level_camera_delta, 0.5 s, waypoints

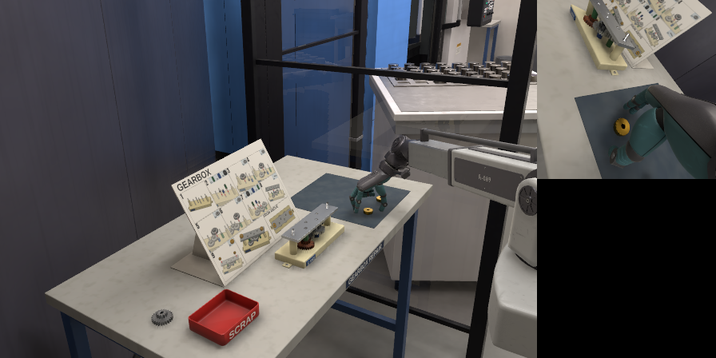R 308 755 1499, 0 100 0, -100 0 1, 70, tips 15 5 122, 24 90 123, 6 90 123, -8 30 76, -18 32 67. Base. Camera 778, -1 39 92, 100 3 0

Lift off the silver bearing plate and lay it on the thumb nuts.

R500470500500500500501t500500500i500500500m500500500r500501501l500500504
